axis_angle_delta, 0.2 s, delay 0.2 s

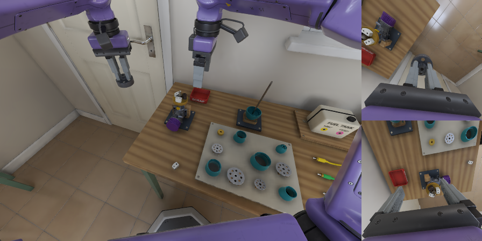R 520 -128 210, 0 -1 -100, -89 45 0, 94. L 552 135 210, 0 0 -100, 0 100 0, 21. Base. Head -7 50. Camera 127 -9 454, 64 -8 -77, -12 -99 0

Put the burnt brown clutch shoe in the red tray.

right position: -0.2 4.9 -1.3; rotation: 0.03 0.00 1.00 27.8
left position: 0.3 1.2 0.0; rotation: 0.97 0.03 -0.23 0.2; gripper: 0.0
base: 0.0 0.0 0.0
